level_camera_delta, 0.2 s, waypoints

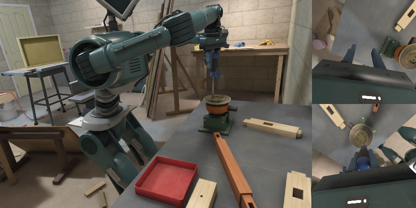R 233 173 893, 0 100 0, -88 0 -47, 28. L 315 269 1092, 30 95 -9, -31 1 -95, 46. Base. Camera 1227, -3 34 94, 100 10 0

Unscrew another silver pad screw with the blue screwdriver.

R501499500500558500473 L500500500 B500500500
